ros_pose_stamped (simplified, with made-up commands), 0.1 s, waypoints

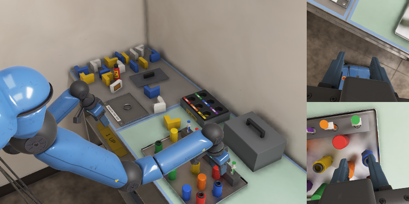R 633 -420 135, 26 -5 -97, -21 -98 0, 38. L 483 94 182, 34 0 -94, 0 -100 0, 50. Base. Camera -118 -799 1104, 57 54 -62, 68 -74 -3
right_pose: {position: {x: 0.6330, y: -0.4199, z: 0.1346}, orientation: {x: 0.986, y: -0.105, z: 0.131, w: 0.013}}
right_gripper: {position: 0.0384}
left_pose: {position: {x: 0.4829, y: 0.0942, z: 0.1818}, orientation: {x: -0.985, y: 0.000, z: -0.174, w: 0.002}}
left_gripper: {position: 0.0496}
base: {forward: 0.0000, left: 0.0000, turn_left: 0.000}

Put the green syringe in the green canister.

right_pose: {position: {x: 0.6640, y: -0.4301, z: 0.1366}, orientation: {x: 0.982, y: -0.113, z: 0.151, w: 0.019}}
left_pose: {position: {x: 0.4837, y: 0.0946, z: 0.1817}, orientation: {x: -0.985, y: 0.000, z: -0.171, w: 0.000}}
base: {forward: -0.0001, left: 0.0000, turn_left: 0.000}
